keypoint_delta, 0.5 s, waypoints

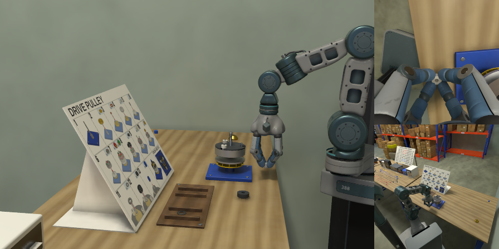R 262 410 1376, 0 100 0, -52 0 85, 13, tips 0 -16 157, 17 0 157, 0 15 158, -15 0 158. Base. Camera 473, 0 21 98, 100 -1 0

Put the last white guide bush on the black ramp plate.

R480418555494500511506500488t500509496i488500494m501485492r512500494
